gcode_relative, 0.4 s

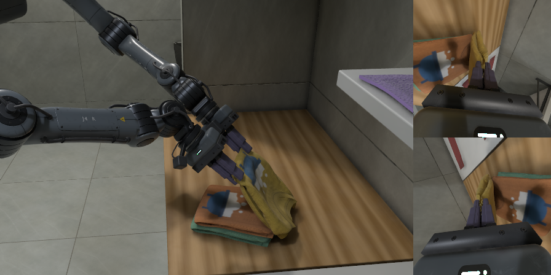R 648 -88 969, 77 -9 -63, -63 7 -78, 7. L 664 43 969, 74 -25 -62, 63 -6 78, 7. Base. Camera 672 -911 1484, -10 89 -45, 99 12 0

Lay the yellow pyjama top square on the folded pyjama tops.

T1 G91 G1 X-21.1 Y2.5 Z-17.3 A0.0 B-2.2 C0.0 S6.3
T2 G91 G1 X-21.3 Y2.4 Z-17.1 A-0.1 B-2.1 C0.1 S4.1
